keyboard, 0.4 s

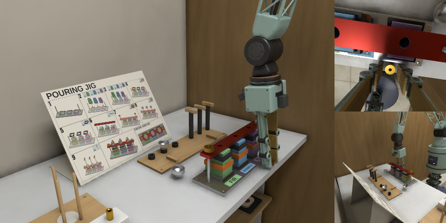R 314 427 761, 10 99 -10, 68 0 73, 40. Camera 456, -1 32 95, 100 3 0

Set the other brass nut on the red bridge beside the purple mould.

> x24
